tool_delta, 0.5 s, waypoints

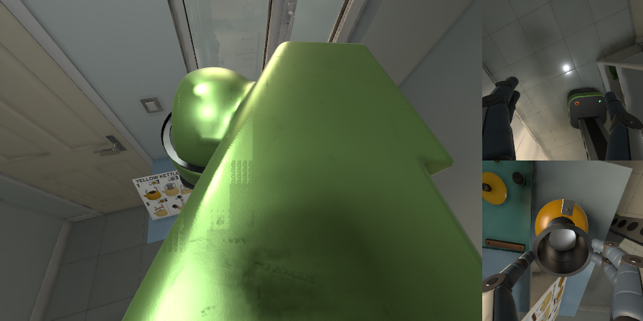R 23 801 452, 0 100 -1, 49 -1 -87, 84, tips 0 -51 145, 12 50 146, -12 50 147. L -612 823 -283, -10 99 3, 27 0 96, 126, tips 0 75 145, 12 -74 147, -12 -74 147. Base. Head -85 57. Camera 1030, 0 83 55, 100 0 0

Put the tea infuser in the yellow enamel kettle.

R501500596500500500485t500506500i500494500m500495500 L500501500 B500500500
